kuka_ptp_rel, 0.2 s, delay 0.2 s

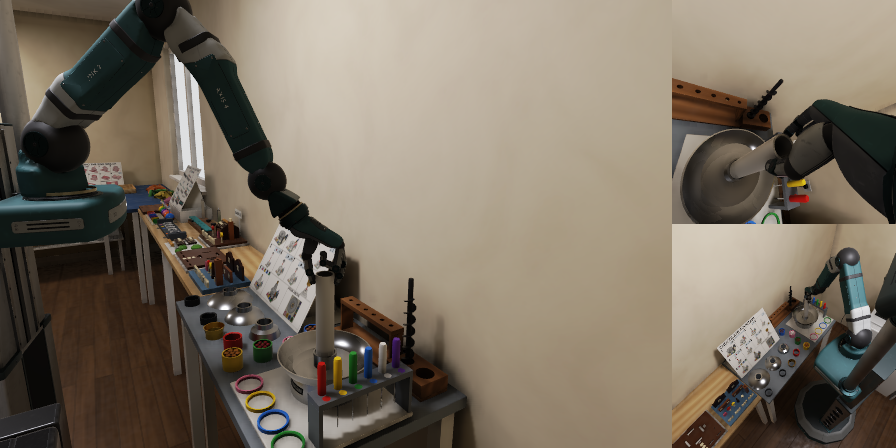R joints 23 40 116 -13 1, 564 -193 266, 0 1 -100, 92 -39 0, 21, tips 15 21 124, 15 70 126, 7 44 63. Torso joints 842. Base. Camera 325 -962 564, 31 92 -22, 95 -32 0

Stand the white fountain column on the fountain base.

PTP_REL {A1 -0.01, A2 0.44, A3 -0.25, A4 -0.16, A5 0.01}
GRIP(7.1)
SET_thumb({thumb_x -1.4, thumb_y -15.4, thumb_z 3.2})
SET_index({index_x -2.1, index_y 15.1, index_z 4.0})
